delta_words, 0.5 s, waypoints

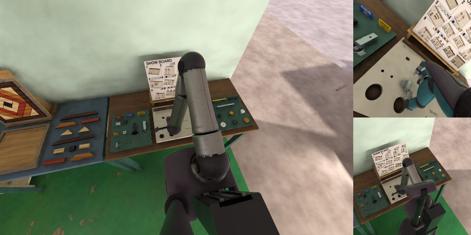R -49 831 398, 1 100 1, -20 0 98, 30, tips 16 15 107, 16 78 108, 6 43 70, -10 41 60, -22 40 54. Base. Head -12 60. Camera 1753, 0 87 50, 100 0 0

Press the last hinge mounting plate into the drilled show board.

R left 188 up 20 near 65 tipaway 0 close 1t500501499i500499500m500500503r500499506l500500505 B500500500
